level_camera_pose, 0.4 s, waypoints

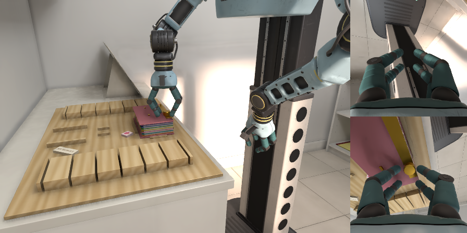R -37 260 761, 1 100 -8, 100 -2 -7, 31, tips 19 -23 131, 19 24 131, -19 23 131, -19 -23 131. L 275 381 758, 11 88 45, -62 -29 72, 19, tips 19 18 131, 19 -18 131, -19 -18 131, -19 18 131. Base. Camera 1140, -1 34 94, 100 2 0
R491565440501600492600498493031t500500500i500500500m500500500r500500500 L569595439511588545438471572019t500500500i500500500m500500500r500500500 B500500500

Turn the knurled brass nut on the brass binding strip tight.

R493565441505600494587498549030t500499500i500499500 L569595439511588545438471572020r500500499
